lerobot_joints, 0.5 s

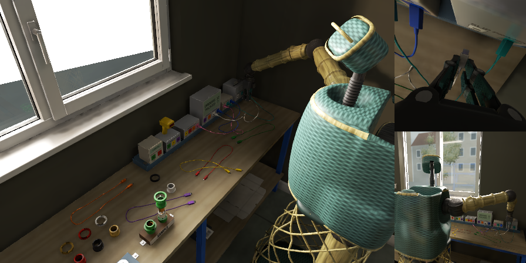R joints 109 52 34 70 -61 -58 1, 813 -623 94, -1 0 -100, 4 -100 0, 16. Torso joints 787. Camera -108 1064 1162, 51 -62 -59, -77 -64 1
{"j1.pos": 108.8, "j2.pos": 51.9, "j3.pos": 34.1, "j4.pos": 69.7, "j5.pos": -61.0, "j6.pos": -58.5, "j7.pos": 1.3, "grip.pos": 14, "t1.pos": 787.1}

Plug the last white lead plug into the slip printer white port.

{"j1.pos": 106.5, "j2.pos": 50.0, "j3.pos": 35.6, "j4.pos": 65.8, "j5.pos": -60.0, "j6.pos": -58.9, "j7.pos": 0.2, "grip.pos": 0, "t1.pos": 787.2}
